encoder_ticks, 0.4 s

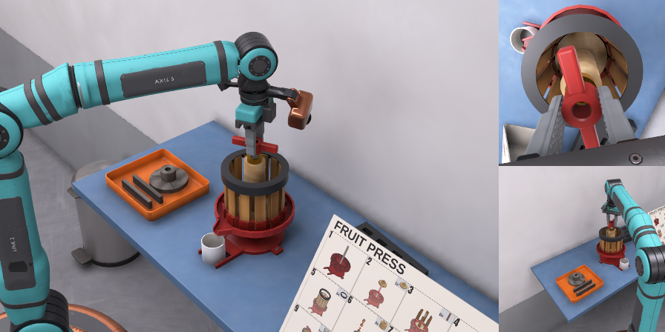R joints 8 -4 90 0 93 36, 610 -78 271, 0 0 -100, 70 71 0, 34. Camera 114 -1301 1165, 30 75 -59, 93 -37 0
2140,2006,3072,2048,3109,2462,34

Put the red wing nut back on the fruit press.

2140,2007,3066,2047,3115,2667,24
